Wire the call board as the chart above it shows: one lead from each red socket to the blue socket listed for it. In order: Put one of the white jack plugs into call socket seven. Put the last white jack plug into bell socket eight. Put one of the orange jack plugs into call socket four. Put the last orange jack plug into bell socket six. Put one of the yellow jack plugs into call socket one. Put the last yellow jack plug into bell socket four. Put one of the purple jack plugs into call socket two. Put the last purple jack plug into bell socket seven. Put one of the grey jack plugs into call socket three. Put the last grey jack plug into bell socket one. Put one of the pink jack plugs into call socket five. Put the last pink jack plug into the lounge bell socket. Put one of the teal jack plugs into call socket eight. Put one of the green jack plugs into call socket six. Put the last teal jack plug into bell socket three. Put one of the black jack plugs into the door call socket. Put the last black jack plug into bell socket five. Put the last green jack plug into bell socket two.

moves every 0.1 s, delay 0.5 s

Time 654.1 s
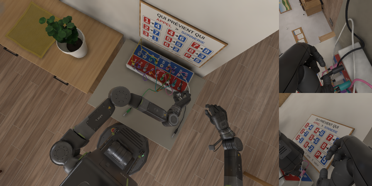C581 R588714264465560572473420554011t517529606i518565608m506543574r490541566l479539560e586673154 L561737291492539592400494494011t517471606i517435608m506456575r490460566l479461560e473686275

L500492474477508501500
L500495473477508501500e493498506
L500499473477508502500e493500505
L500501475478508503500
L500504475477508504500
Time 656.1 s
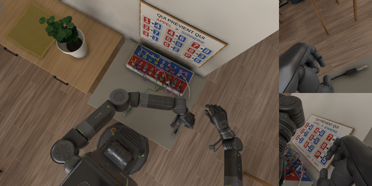C581 R588714264465560572473420554011t517529606i518565608m506543574r490541566l479539560e586673154 L564747239485596475413499548011t517471606i517435608m506456575r490460566l479461560e473700270

hold
hold
L494501494500500500500
L490505488
L487509485
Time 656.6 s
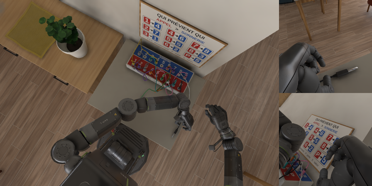C581 R588714264465560572473420554011t517529606i518565608m506543574r490541566l479539560e586673154 L563755236472586458416500555011t517471606i517435608m506456575r490460566l479461560e482701260

L487511484
L490512488
L494512493
L496513497
L498513499
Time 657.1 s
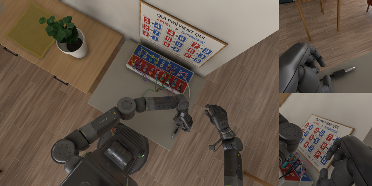C581 R588714264465560572473420554011t517529606i518565608m506543574r490541566l479539560e586673154 L561756233472587458416500555011t517471606i517435608m506456575r490460566l479461560e480703262

L498508500
L498504500
Lt500496501i501504501
hold
Li500504501
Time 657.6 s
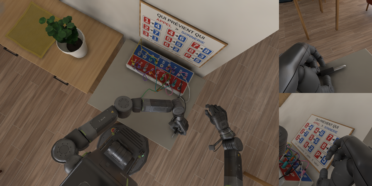C581 R588714264465560572473420554011t517529606i518565608m506543574r490541566l479539560e586673154 L558763228472587458416500555011t517471606i517435608m506456575r490460566l479461560e476709263

Lt499497500i500505500
hold
Li500505500
Lt499497498i500504498m500500499r500500499l500500499
Lt500487493i502513493m500500497r500500497l500500498
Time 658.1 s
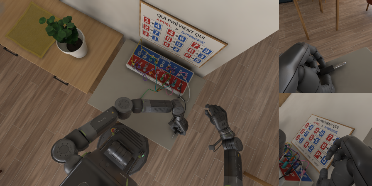C581 R588714264465560572473420554011t517529606i518565608m506543574r490541566l479539560e586673154 L558764228473587458416500555007t519469606i519438608m506456574r490460566l479461560e476709262

Lt502477487i505520487l500500497
Lt503476486i505521486m500500497r500500497l501500497
Lm500500497r500500497
Lm500500497r500500497l501499497
Lm500500497r500500497
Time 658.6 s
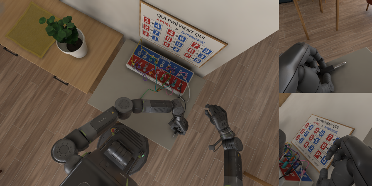C581 R588714264465560572473420554011t517529606i518565608m506543574r490541566l479539560e586673154 L558764228473587458416500555004t519467606i518442607m506456574r490460566l479461560e476710262

Lm500500497r500500497l500500498
Lm500500497r500500497l500500498
hold
Lm500500497r499499498l500499498
L497500502501499500500
